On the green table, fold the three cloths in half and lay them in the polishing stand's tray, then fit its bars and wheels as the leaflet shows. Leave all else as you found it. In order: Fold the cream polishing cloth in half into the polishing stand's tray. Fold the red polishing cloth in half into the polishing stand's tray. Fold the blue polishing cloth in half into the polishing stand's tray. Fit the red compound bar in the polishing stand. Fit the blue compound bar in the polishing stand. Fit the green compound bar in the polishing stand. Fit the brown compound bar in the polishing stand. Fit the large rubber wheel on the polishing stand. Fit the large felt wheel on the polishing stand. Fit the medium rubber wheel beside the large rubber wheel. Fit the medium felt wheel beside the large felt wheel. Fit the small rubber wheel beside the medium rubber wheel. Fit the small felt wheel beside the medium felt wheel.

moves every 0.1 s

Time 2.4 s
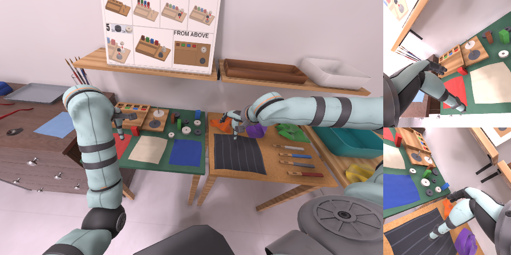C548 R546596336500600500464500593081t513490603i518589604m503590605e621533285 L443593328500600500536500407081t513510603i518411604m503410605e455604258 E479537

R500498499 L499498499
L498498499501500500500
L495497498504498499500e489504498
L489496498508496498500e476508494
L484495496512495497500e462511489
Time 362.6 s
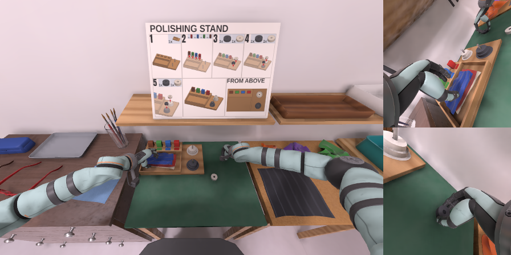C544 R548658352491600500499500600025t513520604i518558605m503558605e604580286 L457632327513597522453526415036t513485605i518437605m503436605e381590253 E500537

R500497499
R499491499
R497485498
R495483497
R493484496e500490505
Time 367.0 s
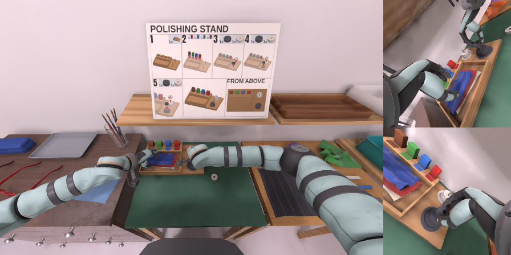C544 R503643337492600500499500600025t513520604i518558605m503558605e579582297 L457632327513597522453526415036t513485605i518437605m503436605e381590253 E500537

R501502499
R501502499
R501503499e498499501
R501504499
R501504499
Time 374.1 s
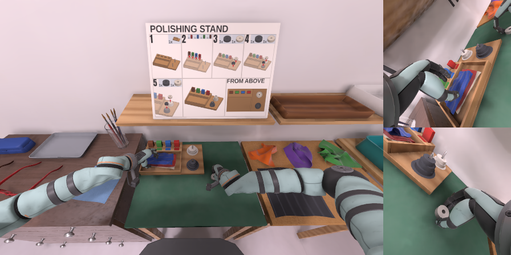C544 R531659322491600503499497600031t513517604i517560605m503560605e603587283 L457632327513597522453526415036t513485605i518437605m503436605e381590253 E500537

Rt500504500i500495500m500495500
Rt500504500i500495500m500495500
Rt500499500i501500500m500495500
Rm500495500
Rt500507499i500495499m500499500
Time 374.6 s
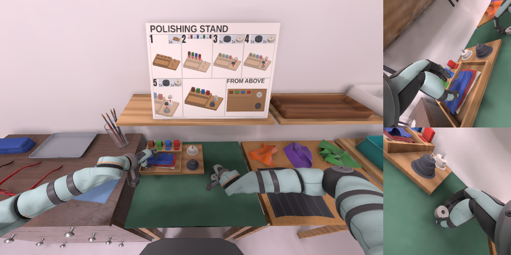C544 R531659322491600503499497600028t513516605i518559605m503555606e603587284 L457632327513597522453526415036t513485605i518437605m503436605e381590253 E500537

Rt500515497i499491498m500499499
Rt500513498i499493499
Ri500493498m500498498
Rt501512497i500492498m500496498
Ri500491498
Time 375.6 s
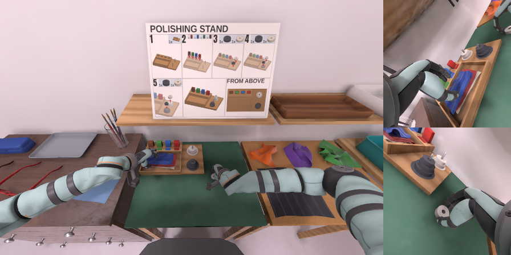C544 R531657322491600503499497600025t513519604i518557605m503556605e603587284 L457632327513597522453526415036t513485605i518437605m503436605e381590253 E500537

R498483504
R497483506
R496484509t501515496
R494486513501500500500
R492487518502500500500i500489497
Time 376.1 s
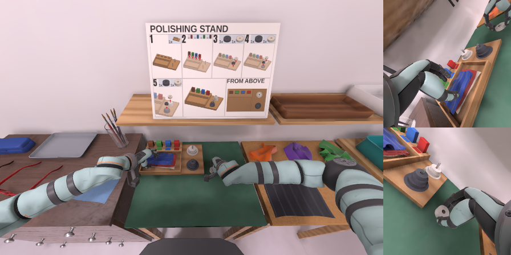C544 R528649328491600504499496600025t513519604i518557605m503556605e602583287 L457632327513597522453526415036t513485605i518437605m503436605e381590253 E500537

R491488521502500501500m501496499e489493511
R490489524502500501500t501516496e487492512
R489490525502500500500e486494512
R489490525502500500500e485495511
R489489525
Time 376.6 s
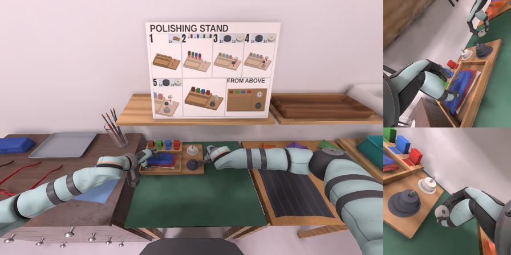C544 R523645340491599507499493600025t512519604i518557605m504556605e595579292 L457632327513597522453526415036t513485605i518437605m503436605e381590253 E500537

R490489525
R490490524
R490490524
R491493522
R489495519
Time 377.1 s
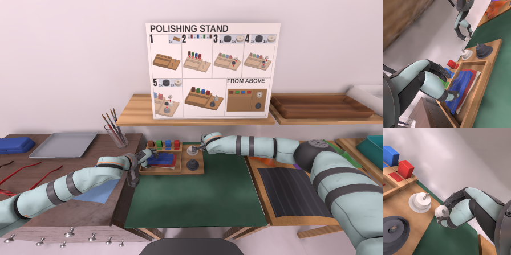C544 R517640354491599507499493600025t512519604i518557605m504556605e587577297 L457632327513597522453526415036t513485605i518437605m503436605e381590253 E500537

R487497515t503516496m500495498
R484498511e480499507
R481499507e478500506
R480499504501500500500e479502504
R481498502
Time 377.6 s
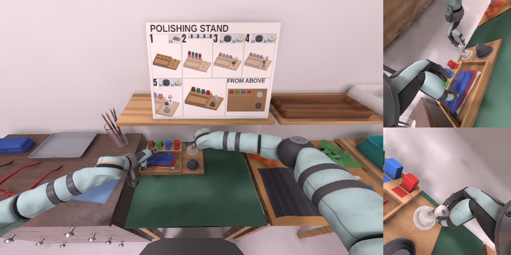C544 R506640360491599507499492600025t514519604i518557605m504556605e576576300 L457632327513597522453526415036t513485605i518437605m503436605e381589253 E500537

R486499501
hold
R499498499
hold
hold
hold
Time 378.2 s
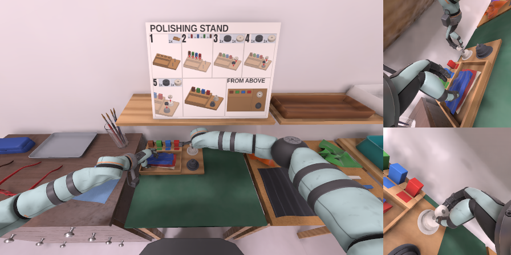C544 R503640361491599508499492600025t514519604i518557605m504556605e572577301 L457632327513597522453526415036t513485605i518437605m503436605e381590253 E500537

R501499499
R501500499500500501500
R501501498499500501500
R501502499499500501500
R501502499499500501500
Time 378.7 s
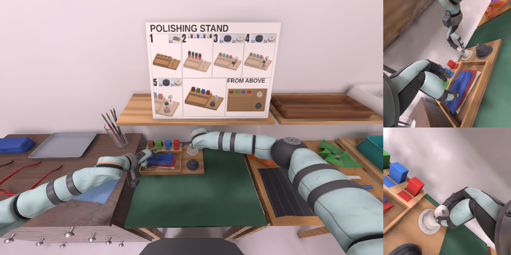C544 R503641361490599507499493600025t514519604i518557605m504556605e572578301 L457632327513597522453526415036t513485605i518437605m503436605e381590253 E500537

R501501499499500501500
R501501499499500501500
R501501499499500501500
R501501499
R501501499
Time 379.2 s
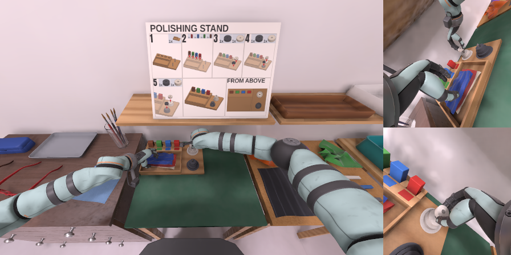C544 R503643361488599505499495600024t514519604i518557605m504556605e572578300 L457632327513597522453526415036t513485605i518437605m503436605e381590253 E500537

R501501499
R501501499
R501502499
R501503499
R501503499
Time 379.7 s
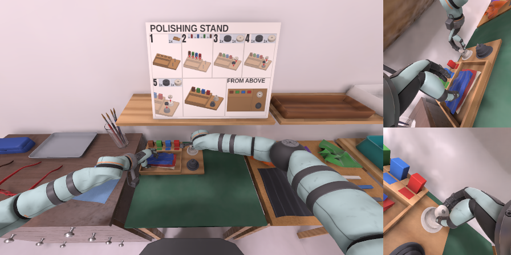C544 R503645361488599505499495600024t514519604i518557605m504556605e571580300 L457632327513597522453526415036t513485605i518437605m503436605e381590253 E500537

R501504499
R501504499
R500504499
R500503499
R501502498t501516496i499488497m500496499
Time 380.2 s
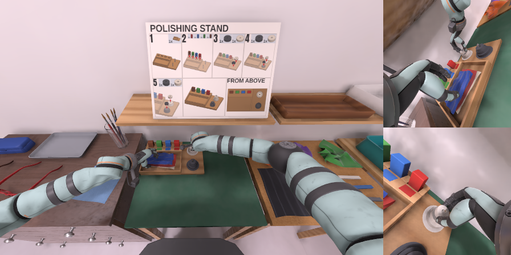C544 R503648361488599505499495600025t513519604i518557605m503556605e570581299 L457632327513597522453526415036t513485605i518437605m503436605e381590253 E500537

hold
R501499499
hold
hold
Rt501512497i499491497m500497499 L501498497
Rt500504499i500497499m500499499 L501498496500499501500
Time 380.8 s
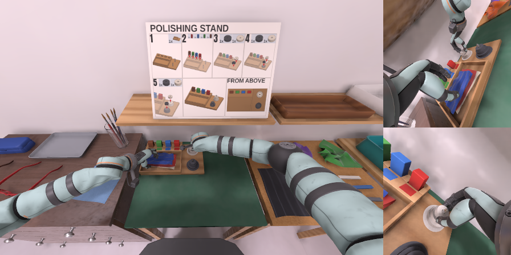C544 R503648361488599505499495600025t513519604i518557605m503556605e570581299 L457632327513597522453526415036t513485605i518437605m503436605e381590253 E500537

Rt500499500i500501500m500501500 L501498495501498501500
Rt500499500m500502500 L502497495501497500500
Rt500498500i500502500m500502500 L502497494
Rt500498500i500502500m500503500 L502498494500498500500e500501499
Rt500495500i500507500m500507500 L502498494500497500500e501502499
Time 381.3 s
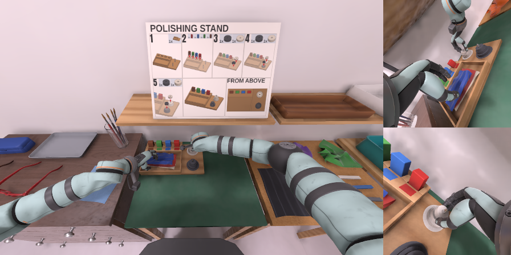C544 R503648361488599505499495600030t513516604i518560605m503558605e570581299 L457632325511597524457526414036t513485605i518437605m503436605e381591251 E500537

R501497499t500490500i500511500m500512500 L502497494500497500500
R502490499t500489500i500513500m500514500 L502497493500497500500
R505484499t500492500 L502497493501497500500
R511486498501499501500 L502497493501497500500
R517491498502499500500i500501500e518493499 L502498493500497500500
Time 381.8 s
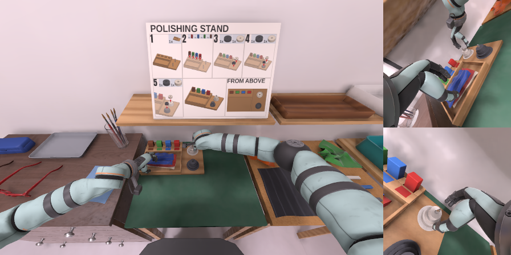C544 R506644361488599505498494600055t513505604i518573606m503573605e574579300 L458631321510596525462527411036t513485605i518437605m503436605e382594249 E500537

R524494496503498500500e523493497 L503497493500497500500
R528495493503498500500 L502497493501497500500
R524495486503498500500 L502497493501497500500
R517494480503497500500 L502497493500496500500
R513492476503497500500 L502498492500496500500
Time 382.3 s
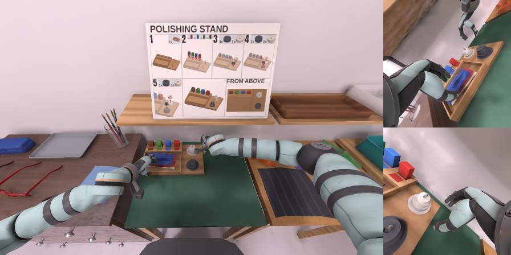C544 R518641354487599511494488599056t513505604i518573606m503574605e589577296 L458630318509596526469527409036t513485605i518437605m503436605e383597246 E500537

R511491473504497500500 L502498492500497500500
R511491470504497499500 L502497493501497500500
R511490469503497499500e521497490 L501497494501497500500
R510491470503497500500e519496490 L501498493500497500500
R509492471503498500500e517499489 L501498493500497500500
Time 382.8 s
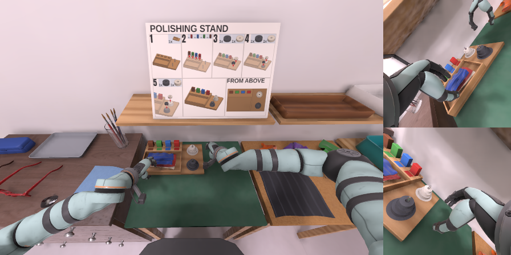C544 R524636338487598518488480597056t513505604i518573606m503574605e601577290 L459630314508596527474528408036t513485605i518437605m503436605e385601244 E500537

R506492471502498500500e514501490 L502497494500497500500
R504493471501498500500e511502491 L502497494500497500500
R502493472501499500500e508503493 L501498494501498500500
R499493473501499500500e505504494 L501498494501498500500
R498494474501499499500e502506495 L501498494500497500500
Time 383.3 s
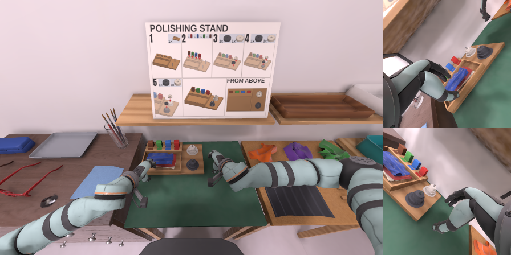C544 R525633325486597520486478596056t513505604i518573606m503574605e607578285 L459629312507596528478529407036t513485605i518437605m503436605e387603241 E500537

R497494476502499499500e501506496 L501498495
R496496478501499500500 L501498495500498500500
R497496482 L501498496
R498497489 L501498497500499500500
hold
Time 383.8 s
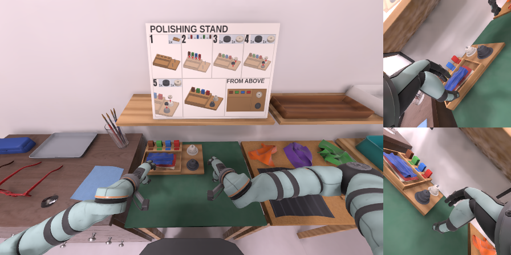C544 R524631315487597522485476596056t513505604i518573606m503574605e607582283 L460629310506596528481529406036t513485605i518437605m503436605e388606240 E500537

hold
hold
R500498499501500500500
hold
hold
hold
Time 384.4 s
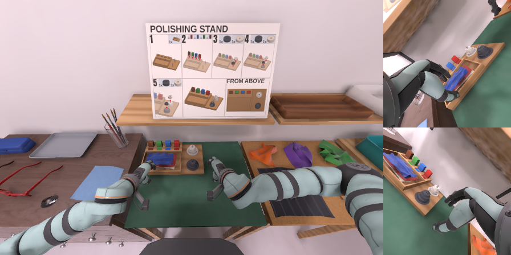C544 R524631315487597522484476596056t513505604i518573606m503574605e607582283 L460629310506596528481529406036t513485605i518437605m503436605e388606240 E500537

hold
hold
hold
hold
hold
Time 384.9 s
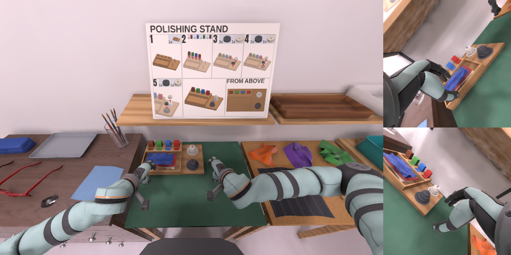C544 R524631315487597522484476596056t513505604i518573606m503574605e607582283 L460629310506596528481529406036t513485605i518437605m503436605e388606240 E500537

done
